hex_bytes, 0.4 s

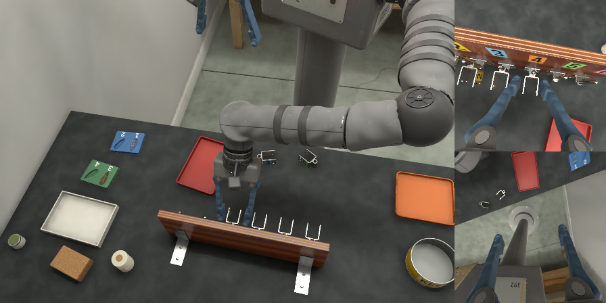R -57 601 696, 0 100 0, -92 0 40, 124. L -68 857 350, -12 87 -48, -97 0 24, 44. Camera 1762, -8 85 53, 100 10 0

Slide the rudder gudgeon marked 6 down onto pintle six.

8008008008008008000007F57FB6FC800800800A1A
